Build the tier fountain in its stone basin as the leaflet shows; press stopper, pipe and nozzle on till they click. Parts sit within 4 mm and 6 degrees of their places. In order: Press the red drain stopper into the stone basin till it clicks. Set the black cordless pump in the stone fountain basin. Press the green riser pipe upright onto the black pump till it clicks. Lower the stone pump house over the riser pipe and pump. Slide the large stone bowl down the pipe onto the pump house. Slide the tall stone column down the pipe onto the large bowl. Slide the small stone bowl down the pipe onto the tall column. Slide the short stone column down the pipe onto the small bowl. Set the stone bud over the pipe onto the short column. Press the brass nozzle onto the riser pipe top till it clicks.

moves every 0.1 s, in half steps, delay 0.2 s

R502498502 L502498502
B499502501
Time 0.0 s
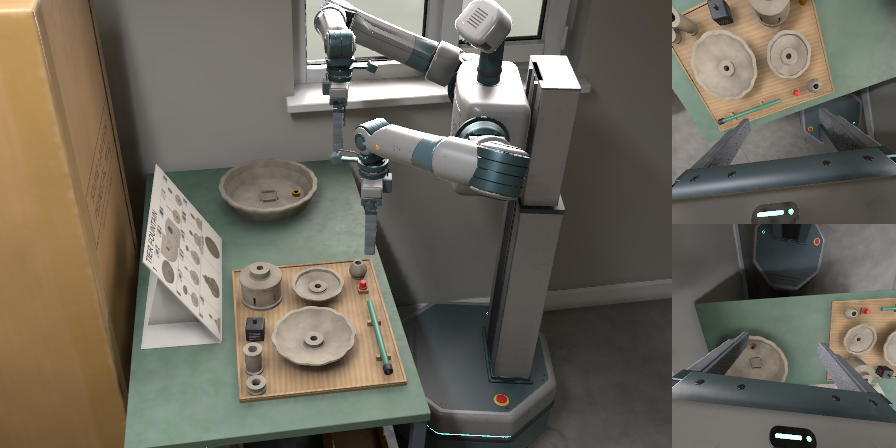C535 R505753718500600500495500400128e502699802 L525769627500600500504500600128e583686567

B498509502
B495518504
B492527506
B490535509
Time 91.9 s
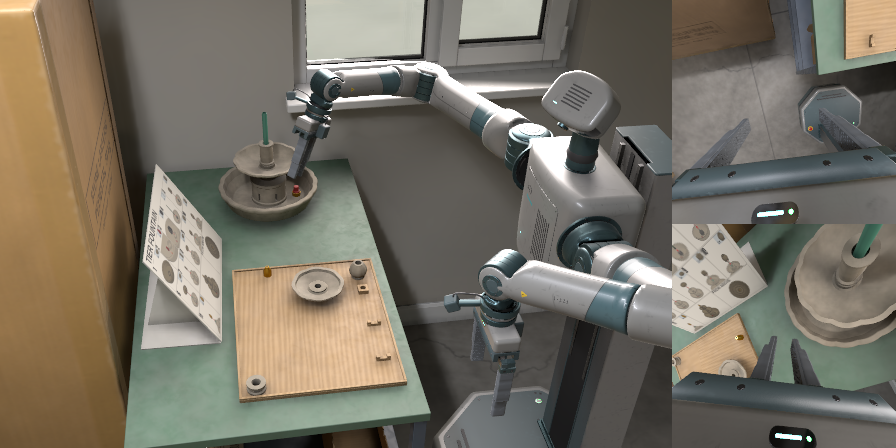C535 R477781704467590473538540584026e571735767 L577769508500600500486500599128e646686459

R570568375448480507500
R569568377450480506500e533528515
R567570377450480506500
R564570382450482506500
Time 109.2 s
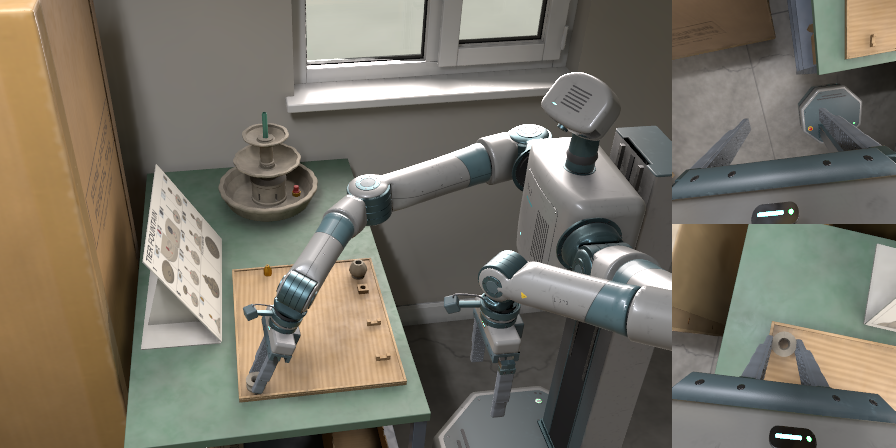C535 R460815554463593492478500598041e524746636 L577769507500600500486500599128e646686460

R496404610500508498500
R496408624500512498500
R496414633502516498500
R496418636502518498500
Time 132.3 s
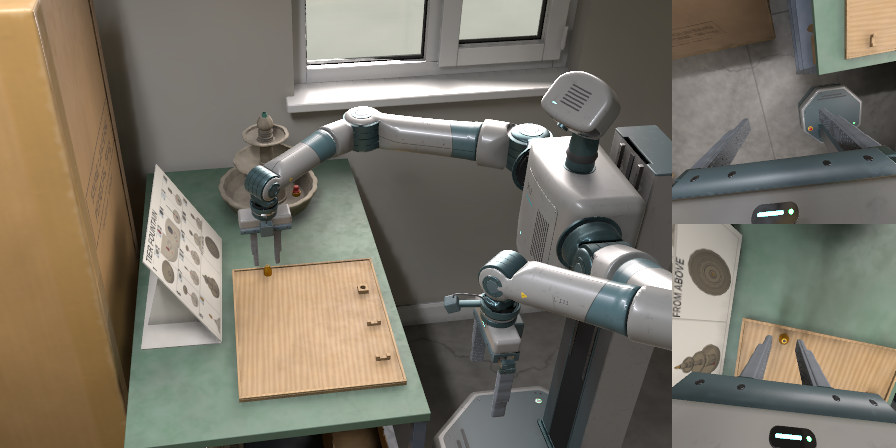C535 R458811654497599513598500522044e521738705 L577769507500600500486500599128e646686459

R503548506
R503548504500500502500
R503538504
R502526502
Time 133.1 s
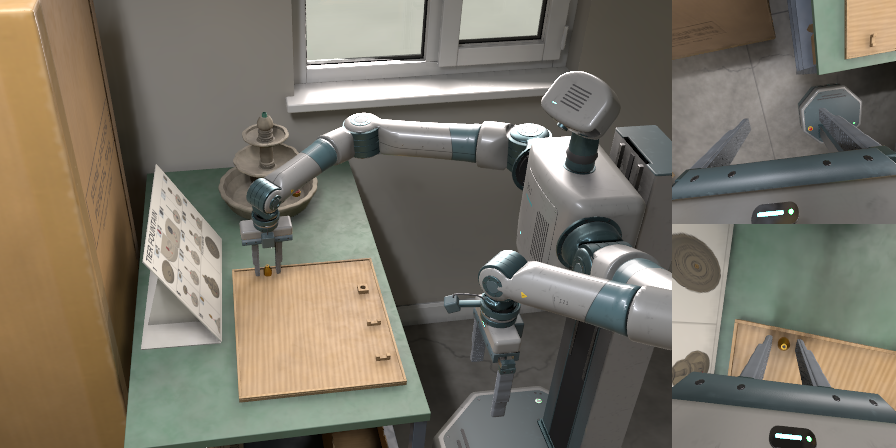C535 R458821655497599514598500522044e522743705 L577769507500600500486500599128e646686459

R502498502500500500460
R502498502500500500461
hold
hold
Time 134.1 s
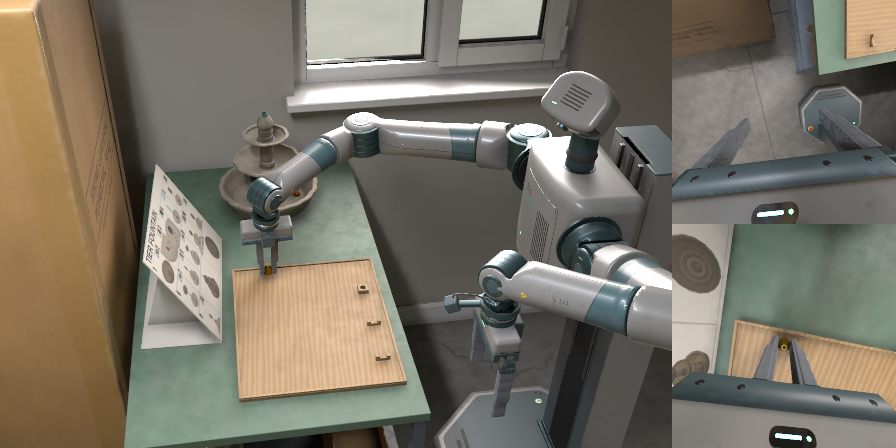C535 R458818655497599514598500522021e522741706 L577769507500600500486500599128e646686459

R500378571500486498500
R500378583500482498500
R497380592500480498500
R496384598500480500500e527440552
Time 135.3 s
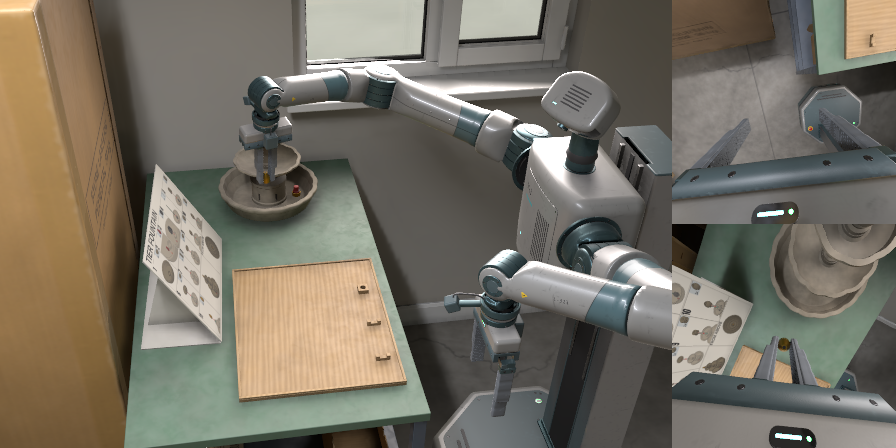C535 R456767695494599511588500547021e534716729 L577769508500600500486500599128e646686459

R496412622502478502500
R497420626500478500500
R497428626500480500500
R497440618502482500500
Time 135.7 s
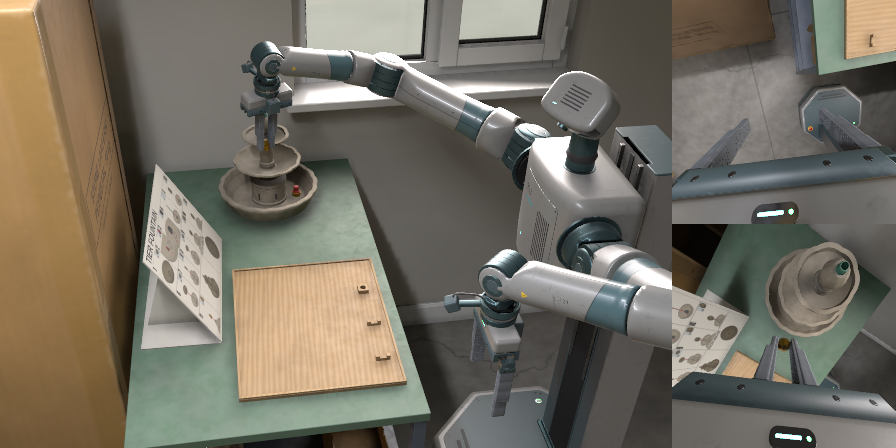C535 R455753714492599511582500557021e538710733 L577769508500600500486500599128e646686459

R498452608502486502500
R499468589502488502500
R498480573
R499490555
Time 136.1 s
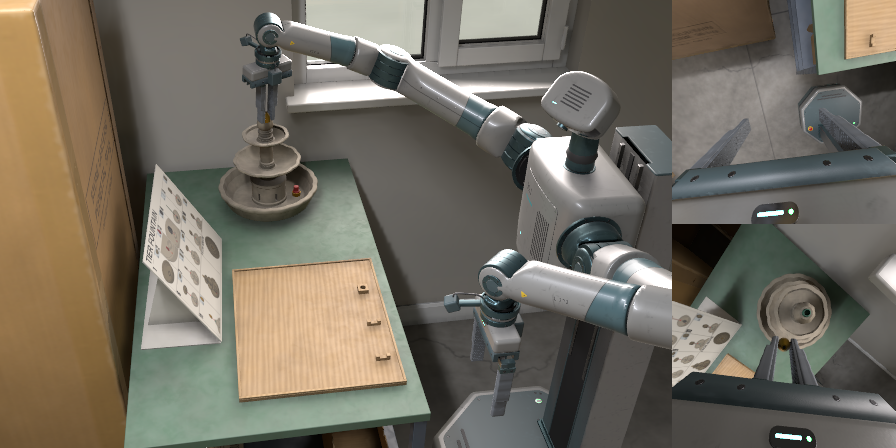C535 R454743732491599510576500565021e540706733 L577769508500600500486500599128e646686459

R501494540
R501498528
R502498522
R503498516
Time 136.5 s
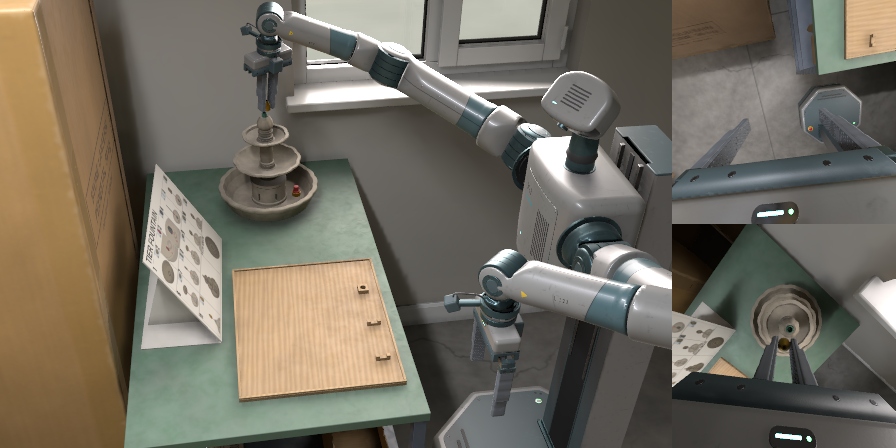C535 R453742741491599510574500567021e539705732 L577769508500600500486500599128e646686459

R502498512
hold
hold
hold
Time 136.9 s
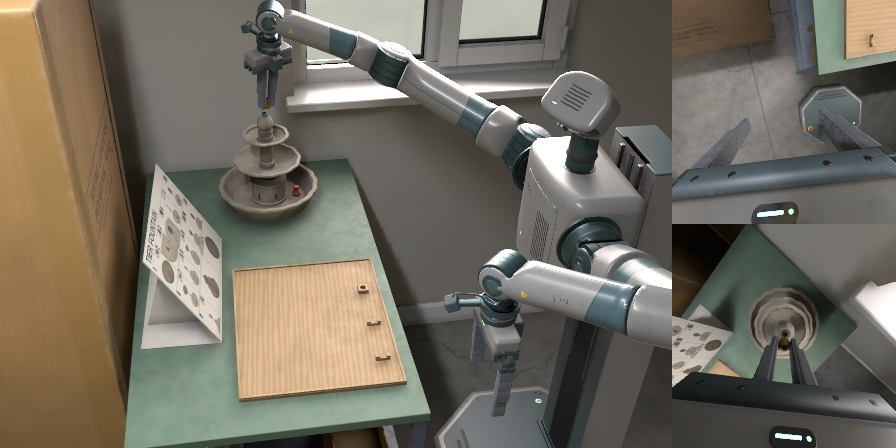C535 R453742744491599510574500567021e539705732 L577769508500600500486500599128e646686459

hold
hold
hold
R504498497
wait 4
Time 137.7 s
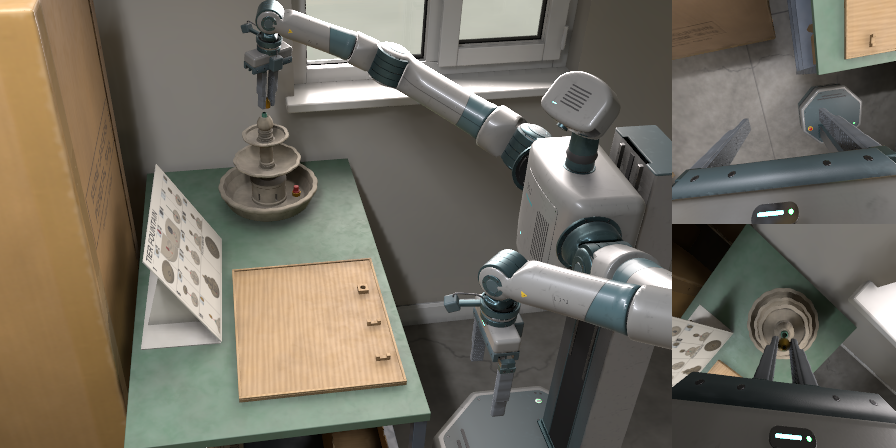C535 R453742744491599510574500567021e539705732 L577769508500600500486500599128e646686459

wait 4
R499502506500498500500
R494508511
R490514516
R490518514
R495518509
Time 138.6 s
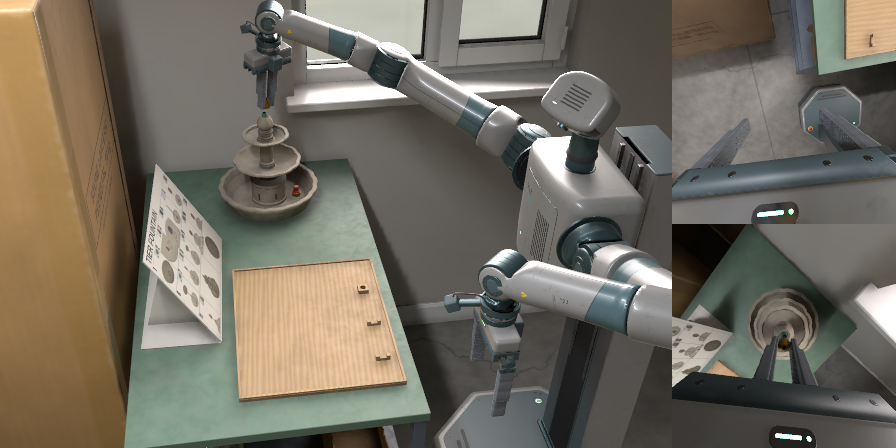C535 R452743745491599510574500568021e538705731 L577769508500600500486500599128e646686459

R499520504
R502520502
R504522501
R504516499
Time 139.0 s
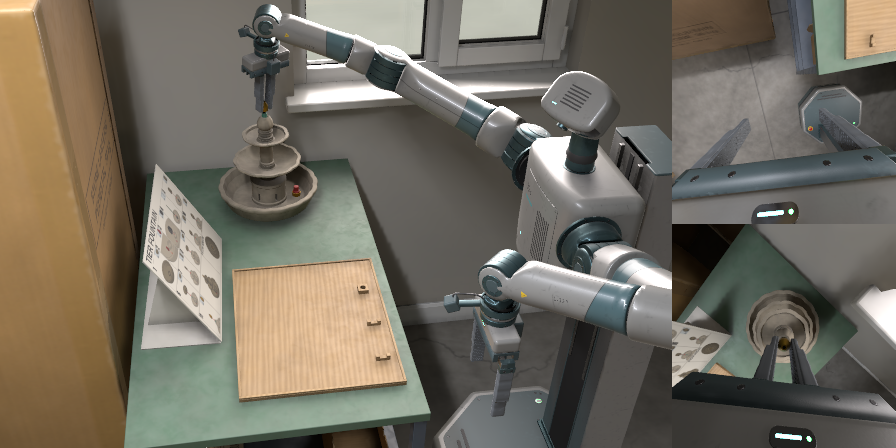C535 R451746746491599510574500568021e538707731 L577769508500600500486500599128e646686459

hold
hold
hold
hold
R502508502
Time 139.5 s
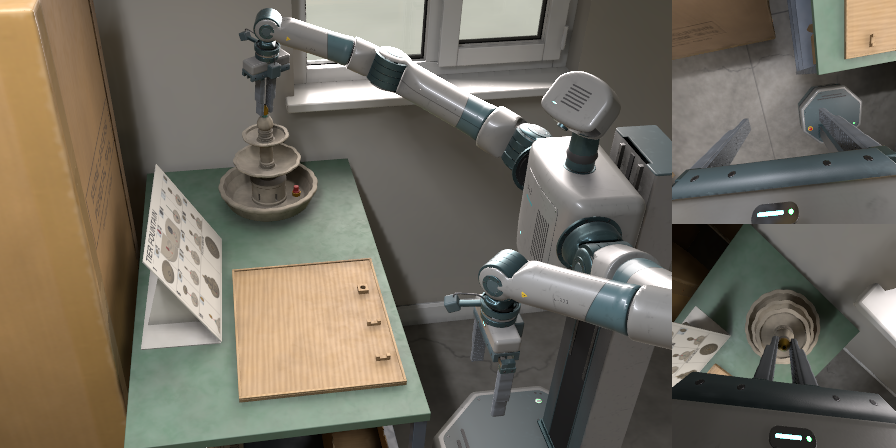C535 R451748746490599510574500568021e538708732 L577769508500600500486500599128e646686459

R502512500
R502516502
R502520502
R502520502
R502520502
hold
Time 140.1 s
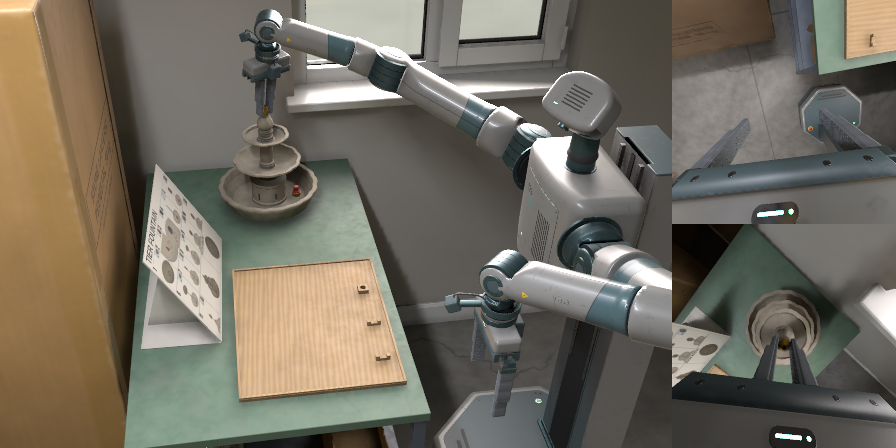C535 R451749746490599510574501568021e539709733 L577769507500600500486500599128e646686459

hold
hold
R504506501
R504502501500500498523
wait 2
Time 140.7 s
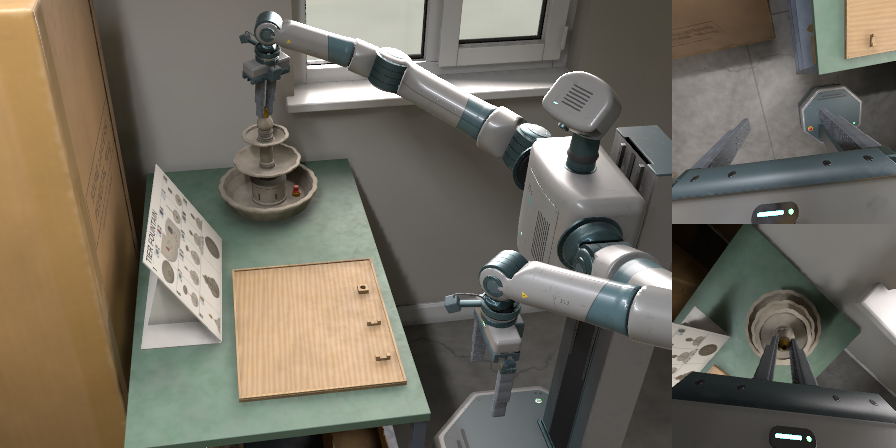C535 R451750746490599510574500568021e539709733 L577769507500600500486500599128e646686459

hold
R504492499
R504478497
R503458493
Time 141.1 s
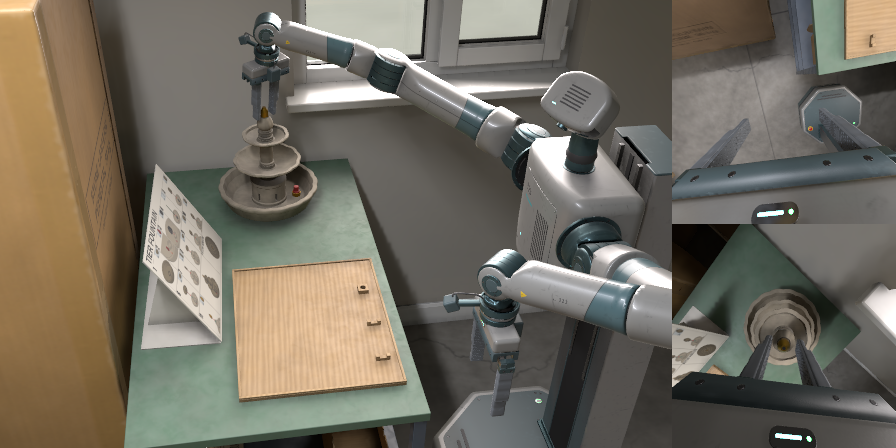C535 R451751746491599510574500568044e539709733 L577769508500600500486500599128e646686459

R503432479
R501414457
R500412429
R498420405
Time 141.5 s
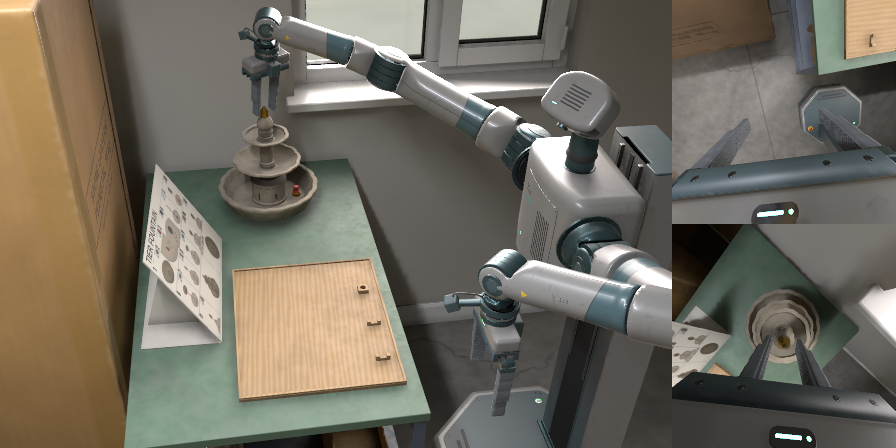C535 R451744745491599510574500568044e537705729 L577769508500600500486500599128e646686459

R499440395
R498460401
R500478415
R501488433
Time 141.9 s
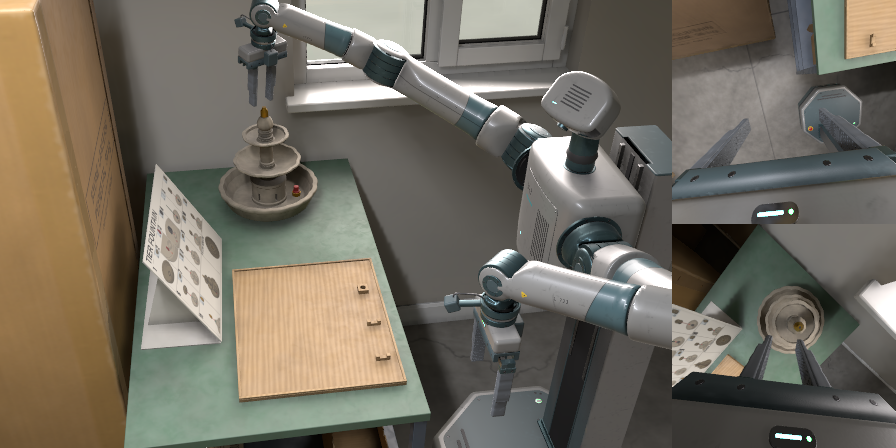C535 R450732730491599510574500568044e535699721 L577769508500600500486500599128e646686459

R502494449
R502496463
R502498473
R503498479
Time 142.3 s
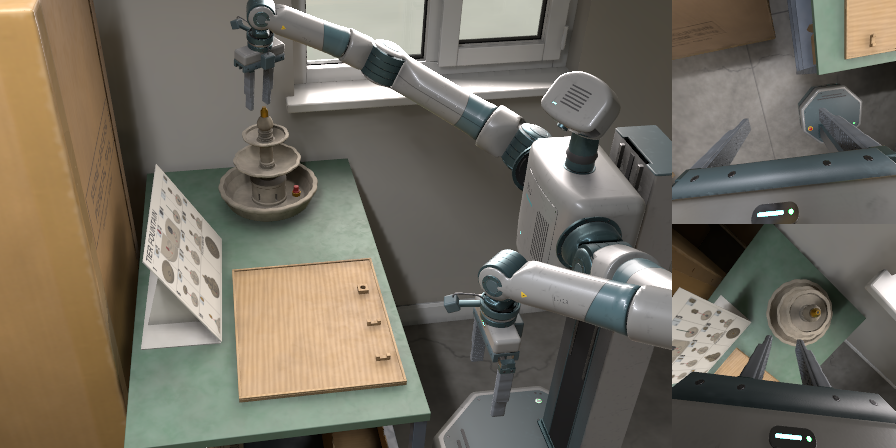C535 R450730720491599511574500568044e534698719 L577769508500600500486500599128e646686459

R502498486
R502498489
hold
hold
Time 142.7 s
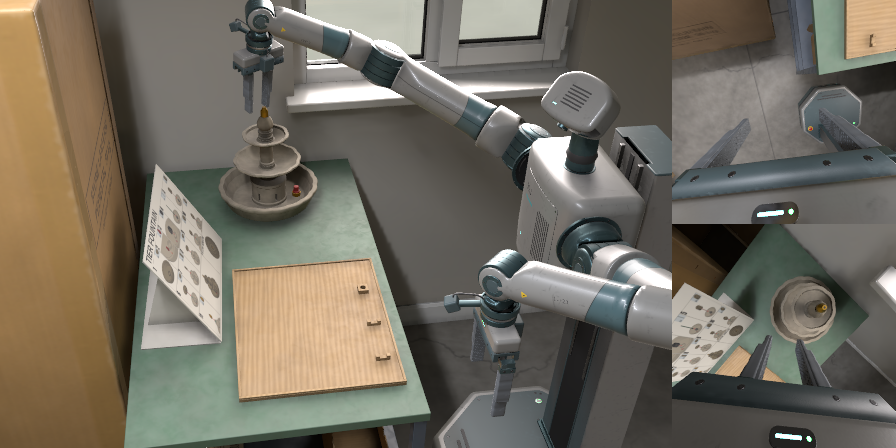C535 R450730717491599510574500568044e534698718 L577769508500600500486500599128e646686459

hold
hold
hold
hold
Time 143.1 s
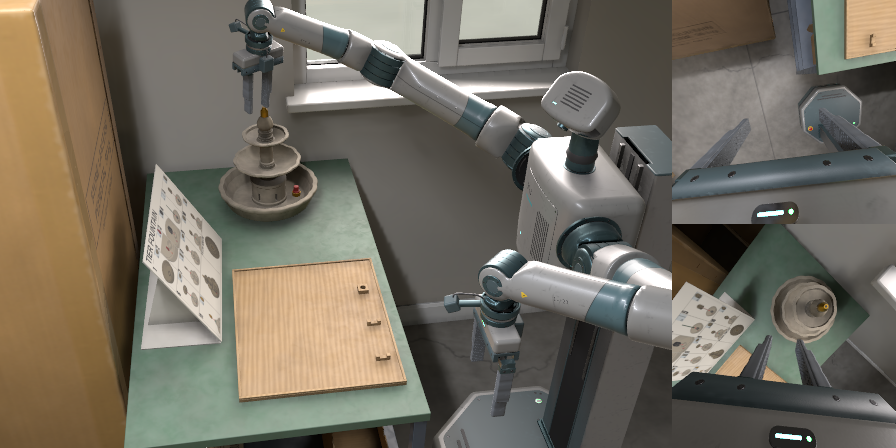C535 R450730716491599510574500568044e534698718 L577769508500600500486500599128e646686459

hold
hold
hold
hold
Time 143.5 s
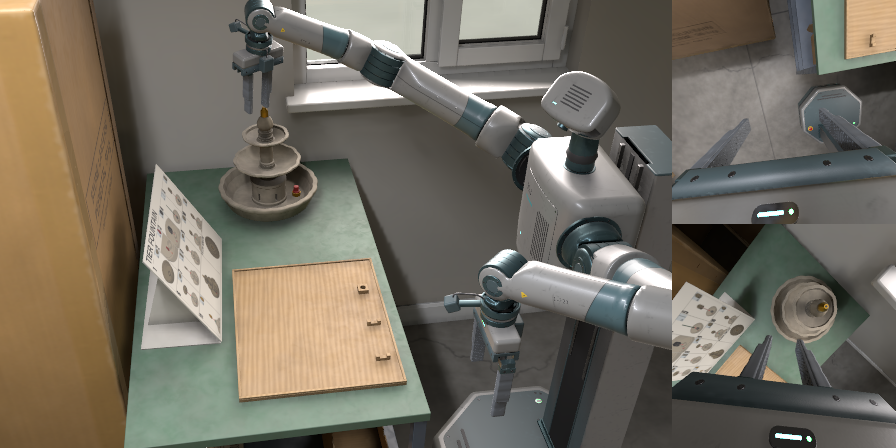C535 R450730716491599510574500568044e534698718 L577769508500600500486500599128e646686459

hold
hold
hold
hold
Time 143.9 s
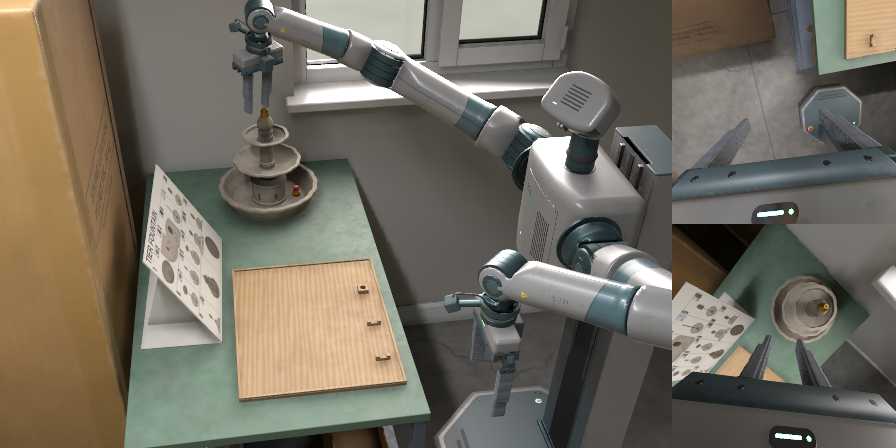C535 R450730716491599510574500568044e534698718 L577769508500600500486500599128e646686459

done
